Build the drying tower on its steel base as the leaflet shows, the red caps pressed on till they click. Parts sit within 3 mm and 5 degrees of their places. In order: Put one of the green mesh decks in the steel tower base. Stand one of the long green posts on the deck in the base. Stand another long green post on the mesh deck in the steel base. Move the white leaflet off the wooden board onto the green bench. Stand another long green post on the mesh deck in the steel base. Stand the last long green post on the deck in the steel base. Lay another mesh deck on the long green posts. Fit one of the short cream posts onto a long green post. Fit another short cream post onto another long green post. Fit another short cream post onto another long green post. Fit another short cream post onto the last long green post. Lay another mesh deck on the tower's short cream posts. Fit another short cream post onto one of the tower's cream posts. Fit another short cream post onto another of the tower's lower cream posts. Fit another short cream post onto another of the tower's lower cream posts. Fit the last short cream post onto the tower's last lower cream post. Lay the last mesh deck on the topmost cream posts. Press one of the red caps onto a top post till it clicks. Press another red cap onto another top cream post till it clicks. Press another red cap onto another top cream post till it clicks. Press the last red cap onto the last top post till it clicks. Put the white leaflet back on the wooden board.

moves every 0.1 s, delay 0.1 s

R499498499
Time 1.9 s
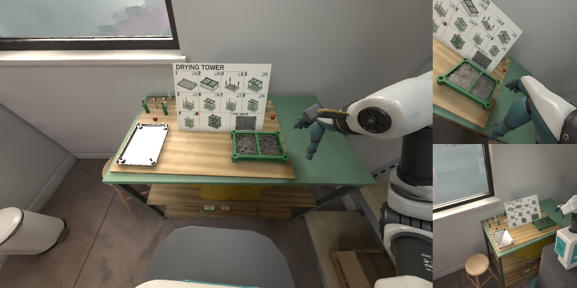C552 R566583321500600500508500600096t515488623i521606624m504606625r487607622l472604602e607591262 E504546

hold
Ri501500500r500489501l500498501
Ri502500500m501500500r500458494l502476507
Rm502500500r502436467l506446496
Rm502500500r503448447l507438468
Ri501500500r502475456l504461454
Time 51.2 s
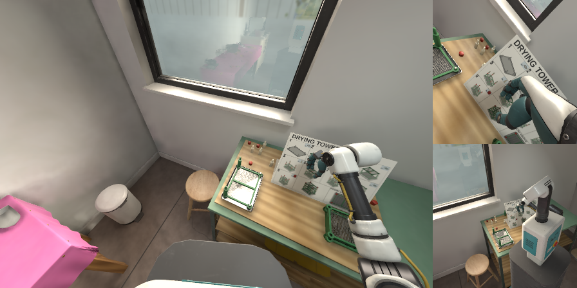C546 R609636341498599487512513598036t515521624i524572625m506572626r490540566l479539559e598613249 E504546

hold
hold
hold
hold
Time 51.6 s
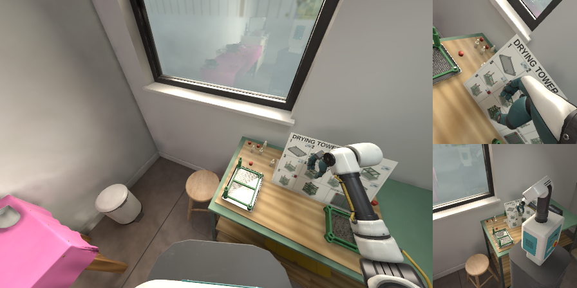C546 R610636341498599487512513598036t515521624i524572625m506572626r490540566l479539559e598612249 E504546

hold
R504490507499503500500
R512481515498507500500
R519471524496511500500
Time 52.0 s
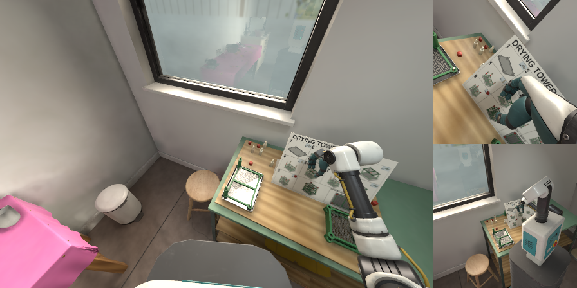C546 R611634342498599486514514598036t515521624i524572625m506572626r490540566l479539559e598612250 E504546

R523465529495513500500
R525461531495513500500
R527460531496512500500
R529462528496511500500
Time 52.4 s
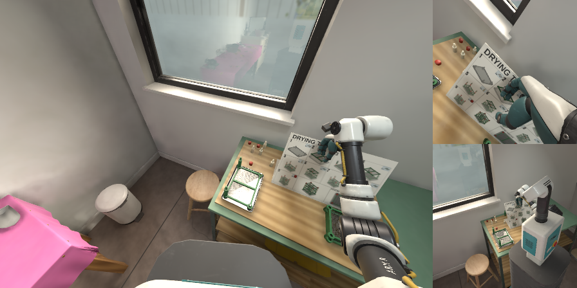C546 R621621353494598480531521593036t515521624i524572625m506572626r490540566l479539559e593606270 E504546

R533464526496511500500
R536475520497510500500
R537487516497509500500
R533499510498507500500
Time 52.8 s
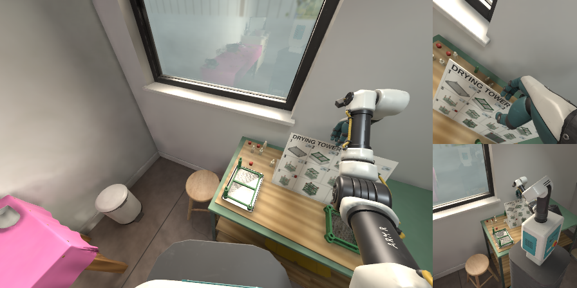C546 R634609363489597476543526586036t515521624i524572625m506572626r490540566l479539559e591589290 E504546

R525507506499505499500
R515510502
R506505500500501499500
hold
